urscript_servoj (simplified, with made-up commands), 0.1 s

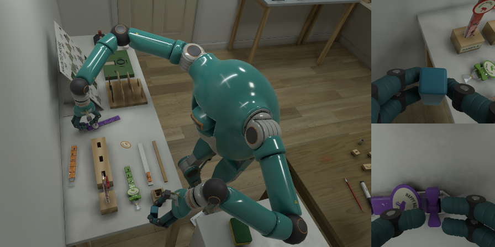R joints 110 71 -97 87 -78 71 -145, 560 -296 26, -1 0 -100, 100 5 -1, 14, tips 0 -16 130, 12 15 131, -12 15 131. L joints 37 73 9 126 -103 74 -77, 511 279 172, 59 -37 -72, -54 -84 0, 18, tips 0 17 145, 12 -17 146, -12 -17 146. Torso joints 407. Base. Camera 714 620 1040, -42 -53 -74, -85 51 11
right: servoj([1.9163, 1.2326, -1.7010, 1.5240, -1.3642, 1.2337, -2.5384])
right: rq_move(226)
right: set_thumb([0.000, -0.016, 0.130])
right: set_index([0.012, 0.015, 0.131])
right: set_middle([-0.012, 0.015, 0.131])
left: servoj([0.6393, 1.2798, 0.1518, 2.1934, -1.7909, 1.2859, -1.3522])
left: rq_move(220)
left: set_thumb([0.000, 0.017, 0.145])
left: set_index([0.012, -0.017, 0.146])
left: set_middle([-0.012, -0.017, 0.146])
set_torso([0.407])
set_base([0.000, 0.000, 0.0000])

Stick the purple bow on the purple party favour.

right: servoj([1.9167, 1.2436, -1.7020, 1.5477, -1.3698, 1.2306, -2.5252])
right: rq_move(241)
right: set_thumb([0.000, -0.014, 0.130])
right: set_index([0.012, 0.010, 0.131])
right: set_middle([-0.012, 0.011, 0.131])
left: rq_move(249)
left: set_thumb([0.000, -0.010, 0.131])
left: set_index([0.012, 0.005, 0.137])
left: set_middle([-0.012, 0.007, 0.136])
